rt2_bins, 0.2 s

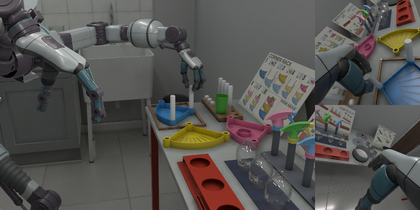R 615 -322 358, 0 0 -100, 100 0 0, 119, tips 21 -14 152, 30 130 154, 6 130 155. L 663 576 145, 0 0 -100, -90 44 0, 29, tips 21 -33 153, 34 -83 154, 9 -83 154. Base. Camera 1031 -910 624, -32 88 -35, 94 34 -1

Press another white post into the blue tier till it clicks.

0 128 128 128 128 128 128 0 128 128 128 128 128 128 128 128 128 133 131 148 128 128 138 190 128 128 128 128 128 128 128 128 128 128 128 128
